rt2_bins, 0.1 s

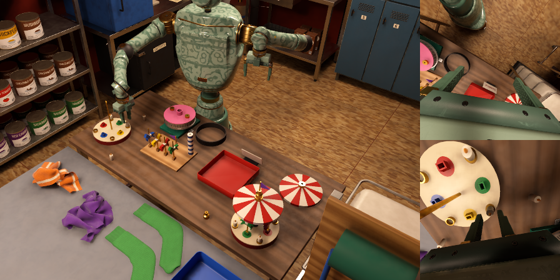R 574 -286 84, 0 0 -100, -95 33 0, 33. L 327 357 342, 0 0 -100, 0 100 0, 110. Base. Camera 1988 664 1352, -72 -24 -65, -32 95 1

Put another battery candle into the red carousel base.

0 128 128 143 128 128 129 179 128 128 128 128 128 128 0 128 128 128
